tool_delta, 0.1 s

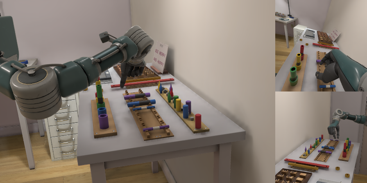R -67 258 960, -33 92 23, 17 -18 97, 15, tips 15 26 124, 15 68 125, 6 44 74, -10 40 66, -21 39 60. Base. Camera 1177, -2 30 95, 100 7 0

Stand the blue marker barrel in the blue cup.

R484507507505484490499t500501500i500500500m500500500r500500500l501500500 B500500500
